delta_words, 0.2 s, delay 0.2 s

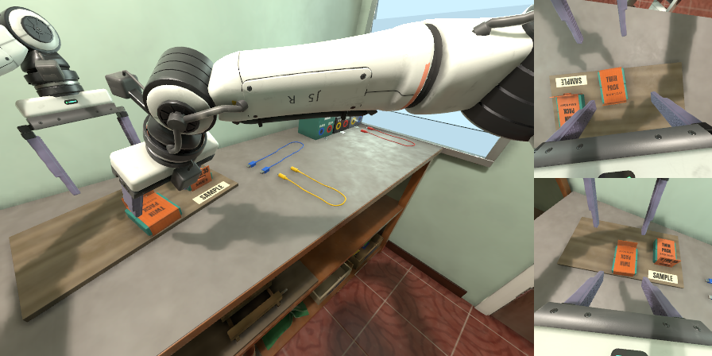R -207 240 293, -50 78 36, 58 0 81, 89. L -352 236 365, 17 98 -12, -59 1 -81, 128. Base. Camera 388, 0 56 83, 100 0 0

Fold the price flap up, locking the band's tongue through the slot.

R right 5 up 4 near 5 tipaway 0 open 39 L down 1 away 1 tipaway 0 B500500500
